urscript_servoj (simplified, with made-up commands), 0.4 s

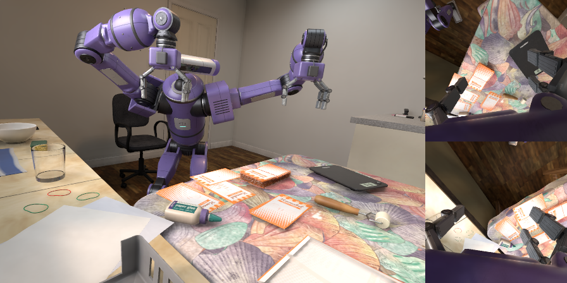R joints 158 57 -79 95 -61 102 -104, 562 7 246, 0 0 -100, 0 100 0, 128. L joints -64 94 131 93 110 -115 10, 440 515 253, 1 -1 -100, 1 100 -1, 128. Torso joints 163. Camera 1379 203 307, -97 -2 -23, -4 100 8
right: servoj([2.7530, 0.9892, -1.3728, 1.6646, -1.0662, 1.7881, -1.8096])
right: rq_move(0)
left: servoj([-1.1136, 1.6414, 2.2944, 1.6251, 1.9175, -2.0001, 0.1706])
left: rq_move(0)
set_torso([0.163])

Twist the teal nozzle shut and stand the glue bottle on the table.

left: servoj([-0.9882, 1.6385, 2.1697, 1.6396, 1.9113, -1.9594, 0.1419])
